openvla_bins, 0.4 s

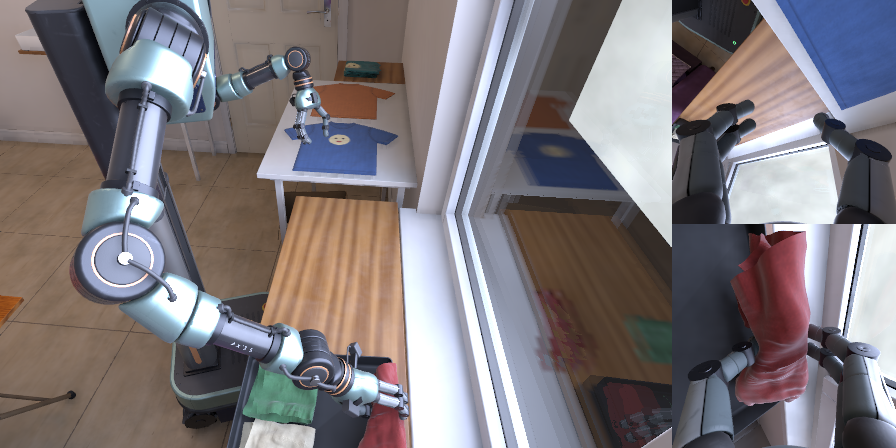R 97 361 737, 60 61 52, 80 -40 -45, 45, tips 0 -32 146, 12 30 147, -12 30 147. L -65 -286 1239, 21 91 36, 72 -40 56, 65, tips 0 42 145, 12 -40 146, -12 -40 146. Base. Camera 846, 1 -75 -66

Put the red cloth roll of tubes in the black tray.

125 138 137 128 128 128 62 128 128 128 128 128 128 128 128 128 128 128 128 128 128 128 131 128 128 128 128 128 128 128 128 128 128 128 128
